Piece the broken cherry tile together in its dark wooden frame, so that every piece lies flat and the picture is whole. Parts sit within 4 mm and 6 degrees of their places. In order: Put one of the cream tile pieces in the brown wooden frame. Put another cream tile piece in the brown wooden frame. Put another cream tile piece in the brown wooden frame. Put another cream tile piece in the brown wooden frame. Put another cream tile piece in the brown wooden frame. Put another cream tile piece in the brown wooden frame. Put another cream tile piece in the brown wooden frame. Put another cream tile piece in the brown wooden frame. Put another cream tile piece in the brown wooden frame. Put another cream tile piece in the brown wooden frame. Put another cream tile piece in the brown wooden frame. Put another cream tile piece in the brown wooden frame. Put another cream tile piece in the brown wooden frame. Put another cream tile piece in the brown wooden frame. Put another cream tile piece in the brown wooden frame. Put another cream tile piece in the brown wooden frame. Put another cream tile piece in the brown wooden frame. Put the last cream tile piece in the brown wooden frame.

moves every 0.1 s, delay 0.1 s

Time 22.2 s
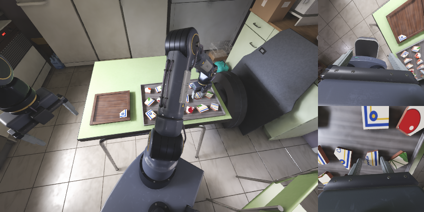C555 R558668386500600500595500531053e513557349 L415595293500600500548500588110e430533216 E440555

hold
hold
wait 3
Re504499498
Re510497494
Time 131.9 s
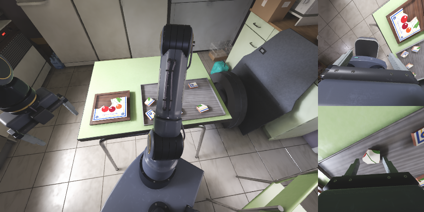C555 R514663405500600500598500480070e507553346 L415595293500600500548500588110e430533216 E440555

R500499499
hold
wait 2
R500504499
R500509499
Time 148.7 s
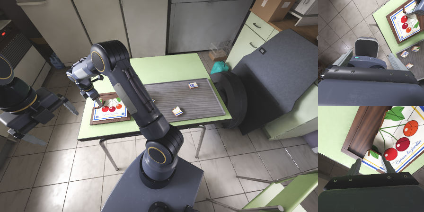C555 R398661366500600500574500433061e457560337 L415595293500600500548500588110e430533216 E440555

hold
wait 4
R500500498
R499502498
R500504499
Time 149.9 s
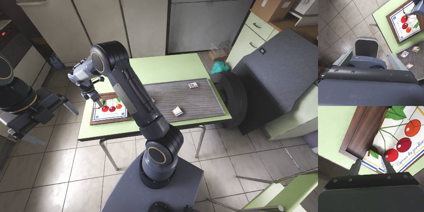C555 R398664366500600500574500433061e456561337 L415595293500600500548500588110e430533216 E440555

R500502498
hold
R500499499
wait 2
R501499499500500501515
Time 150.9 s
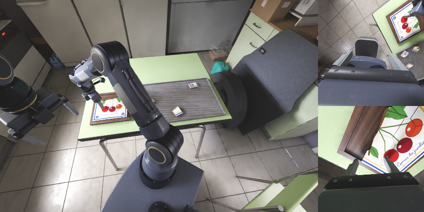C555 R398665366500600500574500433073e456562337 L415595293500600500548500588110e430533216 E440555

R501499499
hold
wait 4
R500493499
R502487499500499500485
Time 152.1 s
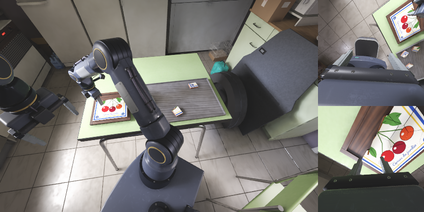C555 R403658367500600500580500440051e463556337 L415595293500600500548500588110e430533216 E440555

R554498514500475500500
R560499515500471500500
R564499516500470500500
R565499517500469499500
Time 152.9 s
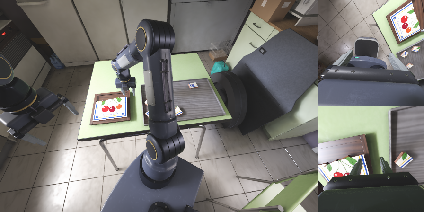C555 R453658382499600500598501519051e497547340 L415595293500600500548500588110e430533216 E440555

R563499516500470499500
R562499516500470500500
R563499517500470500500e527501498
R564499517500469500500e526503499
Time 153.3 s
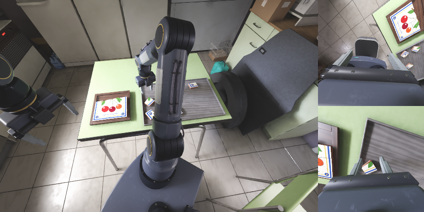C555 R480658390499600500580501560051e509546339 L415595293500600500548500588110e430533216 E440555

R563499516501469499500e523504500
R565499517501469499500e522506501
R564499517500470500500
R565500517500469500500
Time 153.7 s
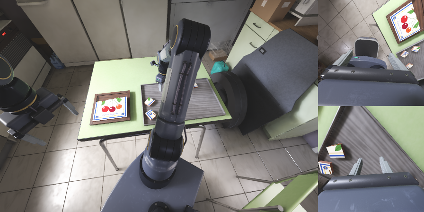C555 R508658398500600500546500589051e519549339 L415595293500600500548500588110e430533216 E440555

R564500516501469500500
R562499515501470500500
R556501514500473499500
R547504512500477499500
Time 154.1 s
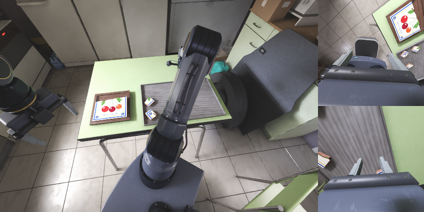C555 R534658406499600500504500600051e529555342 L415595293500600500548500588110e430533216 E440555

R539507510501481500500
R531508507501485500500
R520508504501490500500
R512506502500494499500
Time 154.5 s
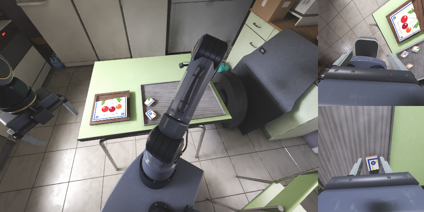C555 R550661410499600500478500598051e535562345 L415595293500600500548500588110e430533216 E440555

R507503501500497499500
hold
hold
R500499499
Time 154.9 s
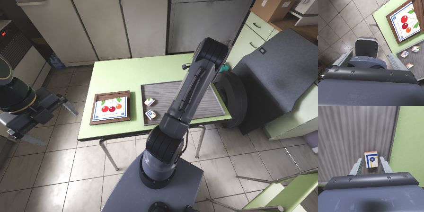C555 R552663411500600500474500597051e536564346 L415595293500600500548500588110e430533216 E440555

hold
hold
R500504499
R500509500
R500511500
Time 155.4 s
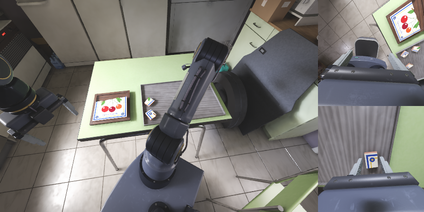C555 R552665411500600500474500597051e537565346 L415595293500600500548500588110e430533216 E440555

R500509499
R500504499
hold
hold
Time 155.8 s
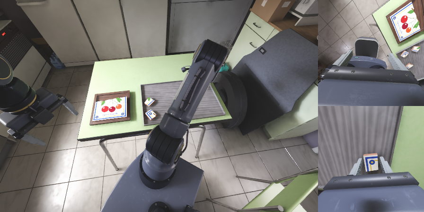C555 R552668411500600500474500597051e537566347 L415595293500600500548500588110e430533216 E440555

R500499499500500500478
hold
hold
hold
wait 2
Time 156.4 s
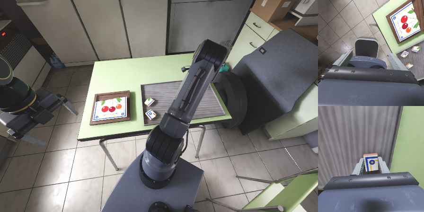C555 R552668411500600500474500597040e537566347 L415595293500600500548500588110e430533216 E440555

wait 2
R501491498
R499483498
R492479497501502500500
R483480496500505500500
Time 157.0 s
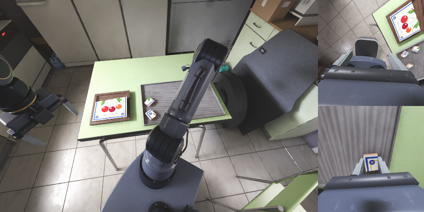C555 R552663411500600500475500597040e535563345 L415595293500600500548500588110e430533216 E440555

R471482495500509500500
R458486492500513500500
R447492490500516500500
R440496489500518501500
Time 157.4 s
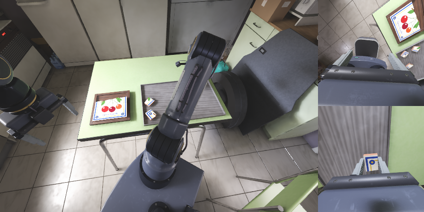C555 R534657408500600500493500600040e527555342 L415595293500600500548500588110e430533216 E440555

R437498488500519501500
R435499487500520500500
R436499487500520500500
R436498488500520500500
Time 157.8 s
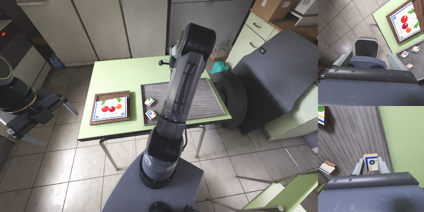C555 R510657403500600500518500598040e517550341 L415595293500600500548500588110e430533216 E440555

R436499488499520501500
R435499488500520501500e481501506
R435499487500520500500
R435498487500520500500
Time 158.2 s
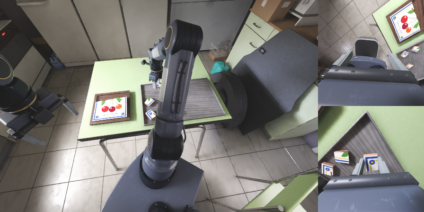C555 R479657397500600500549500587040e508550343 L415595293500600500548500588110e430533216 E440555

R435499487500520501500
R436499488500520501500
R435498488500520501500
R437498488500520500500
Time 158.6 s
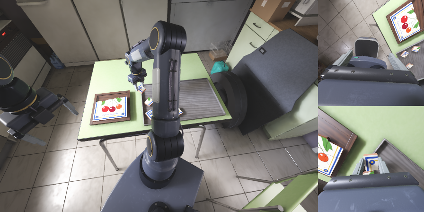C555 R451657392500600500573500569040e495552346 L415595293500600500548500588110e430533216 E440555

R435499488500520500500
R434499488500520500500
R436499488500520501500
R438499488501519501500
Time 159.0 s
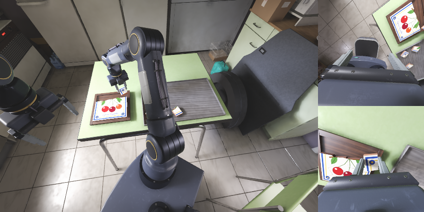C555 R427657387500600500588500548040e478558347 L415595293500600500548500588110e430533216 E440555

R442500488501518500500
R452502490500515500500e466520499
R461505492500512501500e473520500
R471507494500509501500
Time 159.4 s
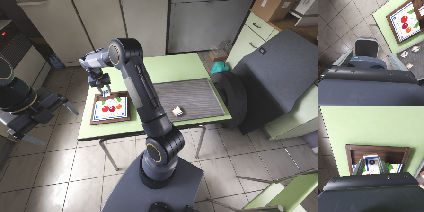C555 R402658382500600500597500523040e463566346 L415595293500600500548500588110e430533216 E440555

R480507495500506500500
R488505497501504500500
R493503498
R497501499500501501500
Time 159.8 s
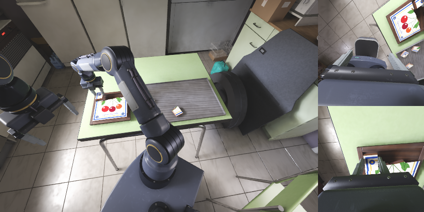C555 R396661381500600500599500516040e457570345 L415595293500600500548500588110e430533216 E440555

hold
hold
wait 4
R500500498
R500501498
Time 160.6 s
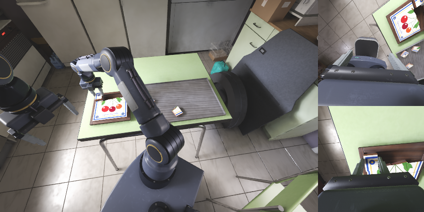C555 R395661381499600500599501516040e457570345 L415595293500600500548500588110e430533216 E440555

R501503499
R501505499
R501505498
R501504497
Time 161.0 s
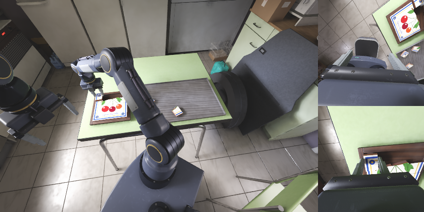C555 R395663381499600500599501516040e457571346 L415595293500600500548500588110e430533216 E440555

R500504498
R500505499
R500504500
hold
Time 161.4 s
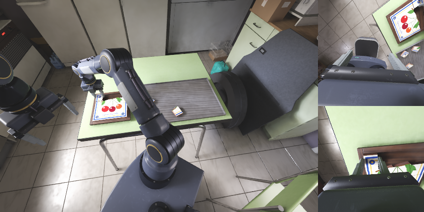C555 R395666381500600500599500516040e456572346 L415595293500600500548500588110e430533216 E440555

hold
hold
R500499499500500500514
R500499499500500500505
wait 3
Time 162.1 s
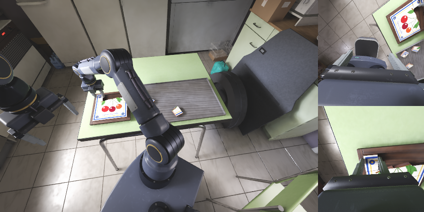C555 R395666381500600500599500516044e456572346 L415595293500600500548500588110e430533216 E440555

hold
hold
hold
hold
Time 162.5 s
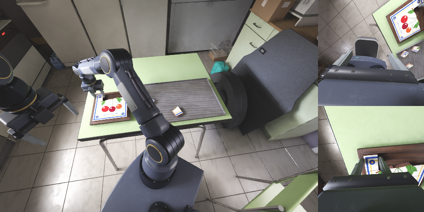C555 R395666381500600500599501516045e456572346 L415595293500600500548500588110e430533216 E440555

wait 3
R501493499
R502487498501500500512
R508482497501499500500
R517481495
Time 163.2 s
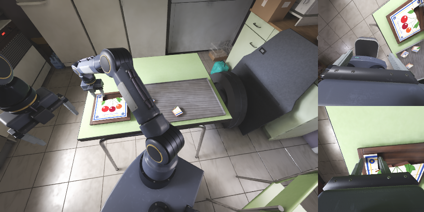C555 R396663381500600500599500516045e458569345 L415595293500600500548500588110e430533216 E440555

R530485493500498500500
R542490490500496500500
R553495488500496499500
R560498486499495499500
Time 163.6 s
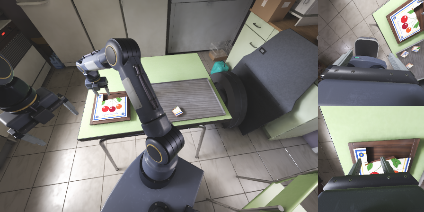C555 R410658378499600501598500521057e471557343 L415595293500600500548500588110e430533216 E440555

R562499485499495500500
R564499484500495500500
R563499485500495500500
R563499485500495499500
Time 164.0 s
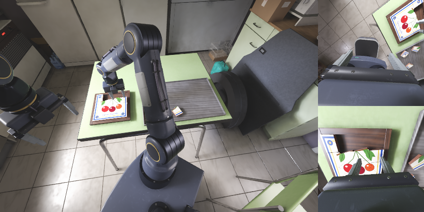C555 R437658372499600500596500528057e489547338 L415595293500600500548500588110e430533216 E440555

R565499485500495499500
R563499485500495500500
R563499485499495500500
R564499484499495499500
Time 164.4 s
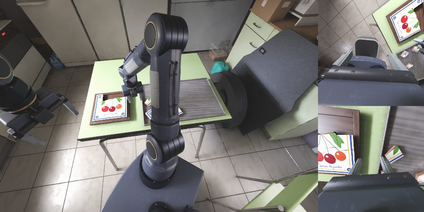C555 R464658367499600501594501535057e504540329 L415595293500600500548500588110e430533216 E440555

R563499485500495499500
R563499485500495500500
R563499485500494500500
R563500485500494499500
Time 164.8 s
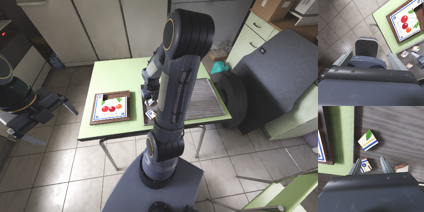C555 R495657361499600500590501543057e513535318 L415595293500600500548500588110e430533216 E440555

R557502486500495499500
R548504489500496499500
R539507491500497499500
R529509493500497500500
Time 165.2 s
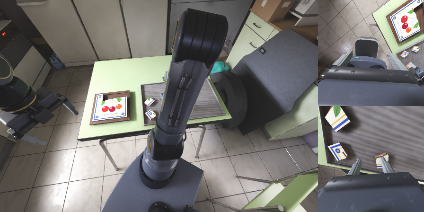C555 R516660356500600500588500548057e514534315 L415595293500600500548500588110e430533217 E440555

R521508494
R514505496500499499500
R507503497
R503501499
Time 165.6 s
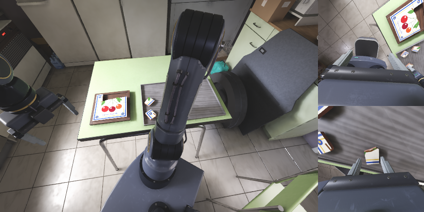C555 R522662355500600500587500550057e514535318 L415595293500600500548500588110e430533216 E440555

hold
hold
hold
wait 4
R499504499
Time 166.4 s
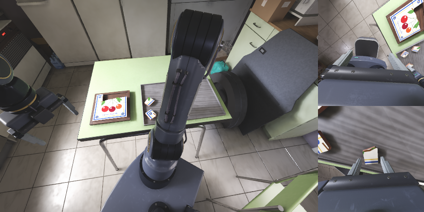C555 R523663355500600500587500550057e514535318 L415595293500600500548500588110e430533216 E440555

R499509499
R500511498
R500510498
hold
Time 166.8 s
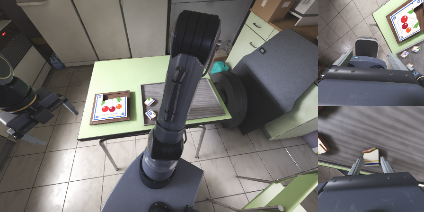C555 R522666355500600500587500550057e514537323 L415595293500600500548500588110e430533216 E440555

R500501499
hold
R501499499500500500478
hold
